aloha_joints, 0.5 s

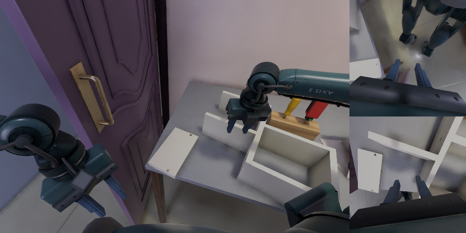R joints 94 82 -101 120 -99 79 63, 383 -372 176, 12 -3 -99, -41 -91 -2, 42. L joints 102 35 -105 125 -69 63 -81, 284 44 214, -25 -27 -93, -31 93 -19, 40. Torso joints 404. Base. Head -22 42. Camera 107 -31 579, 69 -28 -67, -37 -93 0
[1.786, 0.615, -1.841, 2.189, -1.212, 1.096, -1.416, 0.36, 1.635, 1.436, -1.769, 2.096, -1.729, 1.373, 1.103, 0.39, 0.404, 0.000, 0.000, 0.000, -0.382, 0.733]

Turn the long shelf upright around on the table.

[1.786, 0.615, -1.841, 2.189, -1.212, 1.096, -1.416, 0.36, 1.604, 1.515, -1.717, 1.784, -1.639, 1.442, 1.182, 0.37, 0.404, 0.000, 0.000, 0.000, -0.382, 0.733]
